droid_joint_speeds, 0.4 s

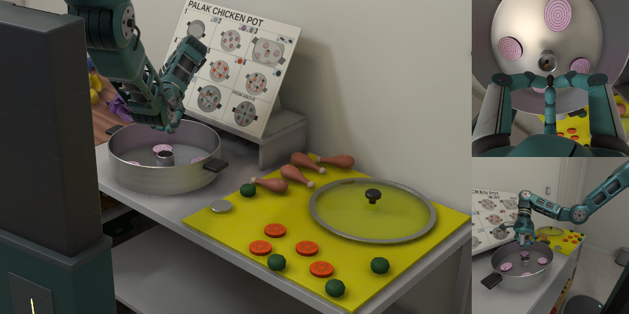R joints -15 34 74 42 -110 94, 513 188 116, 0 0 -100, 43 -90 0, 9, tips 0 -14 136, 12 7 136, -9 5 134. Torso joints 781. Base. Camera -947 -932 978, 76 47 -46, 53 -85 1

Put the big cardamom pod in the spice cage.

[0.00, -0.02, -0.20, -0.05, 0.17, -0.15, 1.00, 0.000, 0.000, 0.000, 0.000, 0.000, 0.000, -0.002, 0.002, 0.003, 0.000, 0.000, 0.000, 0.000]
